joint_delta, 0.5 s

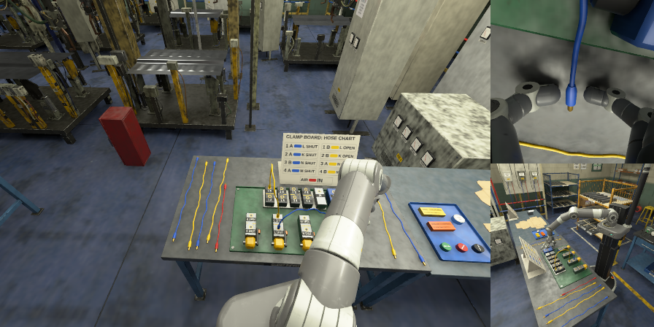R joints 42 81 -22 58 19 49 -75, 479 -559 4, 3 -5 -100, 99 -11 3, 27, tips 0 -26 158, 30 122 159, 0 24 160, -30 123 159. Torso joints 983. Base. Head -13 45. Camera 19 138 995, 69 -16 -71, -22 -97 0

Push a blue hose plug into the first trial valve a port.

R500500500500500499500485t500507500i500503497m500491500r500503498 B500500500
